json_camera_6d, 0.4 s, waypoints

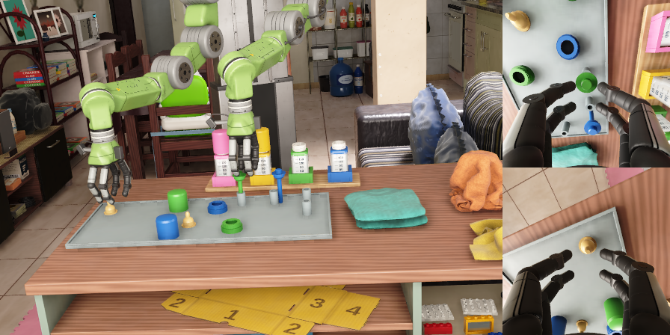R -365 72 1650, 9 95 30, 43 -31 85, 40, tips 18 -28 146, 18 28 147, -18 29 146, -18 -28 146. L -14 1 1616, 8 95 30, 22 -31 93, 32, tips 18 24 147, 18 -24 147, -18 -24 147, -18 24 147. Base. Camera 594, -8 -95 -30
{"right": {"position": [-0.365, 0.072, 1.650], "rotation": [-0.900, -0.054, 0.433, 0.427, -0.307, 0.850], "gripper": 0.040, "thumb": [0.018, -0.028, 0.146], "index": [0.018, 0.028, 0.147], "middle": [-0.018, 0.029, 0.146], "ring": [-0.018, -0.028, 0.146]}, "left": {"position": [-0.014, 0.001, 1.616], "rotation": [-0.973, 0.013, 0.231, 0.215, -0.310, 0.926], "gripper": 0.032, "thumb": [0.018, 0.024, 0.147], "index": [0.018, -0.024, 0.147], "middle": [-0.018, -0.024, 0.147], "ring": [-0.018, 0.024, 0.147]}, "base": [0.000, 0.000, 0.000]}

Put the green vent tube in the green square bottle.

{"right": {"position": [-0.365, 0.073, 1.650], "rotation": [-0.900, -0.053, 0.433, 0.427, -0.308, 0.850], "gripper": 0.040, "thumb": [0.018, -0.028, 0.146], "index": [0.018, 0.028, 0.147], "middle": [-0.018, 0.029, 0.146], "ring": [-0.018, -0.029, 0.146]}, "left": {"position": [-0.014, 0.007, 1.618], "rotation": [-0.973, 0.013, 0.231, 0.216, -0.309, 0.926], "gripper": 0.016, "thumb": [0.018, 0.016, 0.147], "index": [0.018, -0.015, 0.147], "middle": [-0.018, -0.016, 0.147], "ring": [-0.018, 0.016, 0.147]}, "base": [0.000, 0.000, 0.000]}
